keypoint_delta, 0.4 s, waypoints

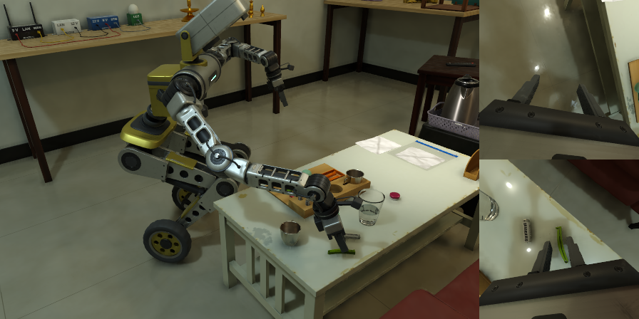R 274 745 865, 41 91 -1, -4 0 -100, 30. L 187 607 1707, 34 94 -7, 4 -8 -100, 74. Base. Camera 780, -2 47 88, 100 3 0

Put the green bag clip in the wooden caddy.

R500517500499501500499501500 L500500500
